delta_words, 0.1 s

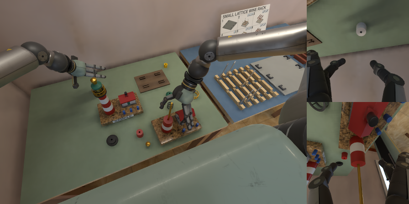R 88 579 304, -36 84 -40, 72 -3 -70, 105, tips 0 -63 145, 23 99 132, 0 60 147, -23 103 129. L -363 561 550, 4 83 56, -100 2 4, 61, tips 0 40 145, 23 -98 133, 0 -39 147, -23 -95 135. Base. Head -21 57. Camera 1531, 0 84 54, 100 0 0

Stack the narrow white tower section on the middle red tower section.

R right 19 up 15 away 38 tipaway 7 tipright 7 close 15t500506500i500504496m500489500r500500500 L left 2 down 59 away 2 tipaway 0 close 1t500500500i500496496m500500500r500496496 B500500500
